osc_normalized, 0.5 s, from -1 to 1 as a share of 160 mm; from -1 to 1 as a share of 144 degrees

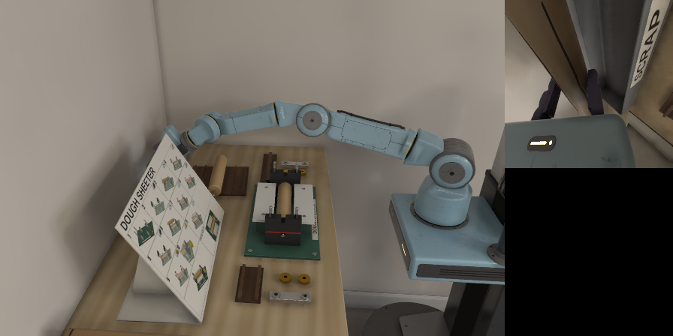R 925 -126 88, 81 0 -59, -59 -1 -81, 41. Base. Camera 521 1126 783, 8 -86 -50, -100 -9 -1

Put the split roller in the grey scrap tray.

[0.049, -0.002, -0.225, -0.002, -0.005, 0.000, 0.08, 0.000, 0.000, 0.000]
